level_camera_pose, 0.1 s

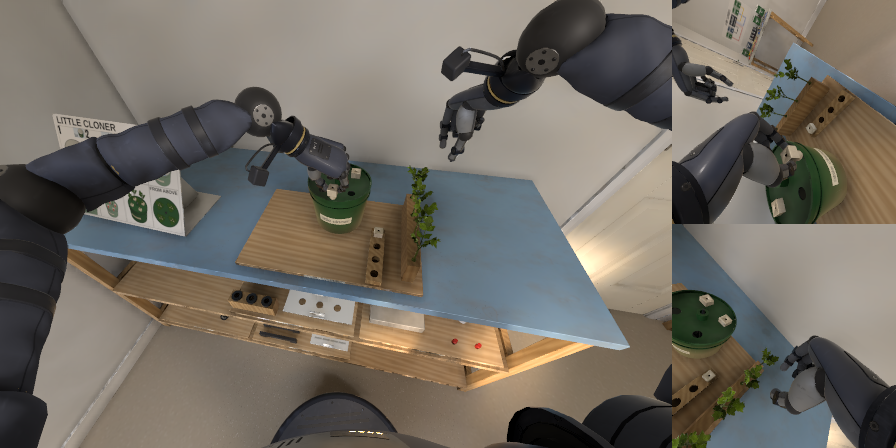R 229 253 438, 0 100 0, -7 0 100, 18, tips 15 23 124, 15 70 125, 6 44 74, -10 40 66, -22 39 60. L -6 345 425, 10 93 37, -98 2 20, 9, tips 15 -29 124, 16 -62 125, 7 -45 62, -10 -42 56, -22 -42 51. Camera 559, 0 74 67, 100 0 0
R557563359500600500493500600018t500500500i500500500m500500500r500500500l500500500 L499586356510593537402502520009t500500500i500500500m500500500r500500500l500500500

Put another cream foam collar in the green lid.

R557563360l500501499 L493587367509593536402502520000t501488497i502510496r499499499l501501500
